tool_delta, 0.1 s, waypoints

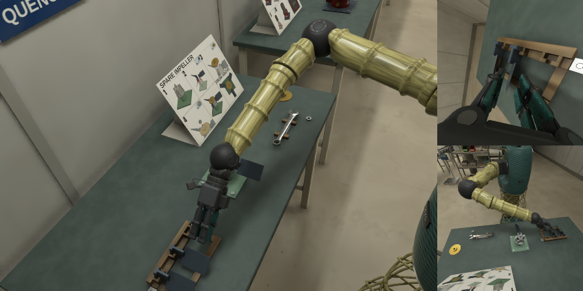R -125 862 526, -35 67 -65, 30 74 59, 29. Camera 949, -6 69 72, 100 8 0

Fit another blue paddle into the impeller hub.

R501501520500500500500
